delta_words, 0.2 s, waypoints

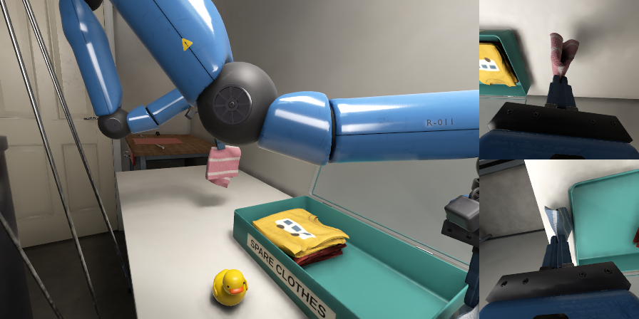R 324 218 240, 4 100 0, -50 2 87, 3. L -61 139 812, 22 97 7, -33 1 94, 3. Base. Camera 1169, 1 22 97, 100 -6 0

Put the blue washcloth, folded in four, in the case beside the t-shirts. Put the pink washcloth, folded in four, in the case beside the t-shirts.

R left 10 down 3 away 18 tipnear 1 open 3 L right 0 open 3 B500500500
